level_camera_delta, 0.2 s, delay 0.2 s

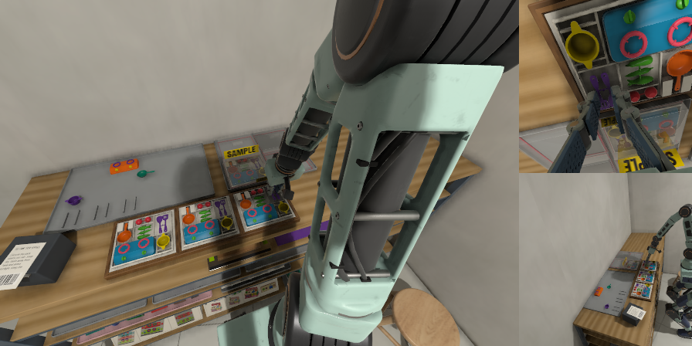R 51 549 474, -12 94 33, -94 0 -33, 19. Base. Camera 603, 0 70 71, 100 0 0

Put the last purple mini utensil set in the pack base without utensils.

R500509500500500500505 B500500500
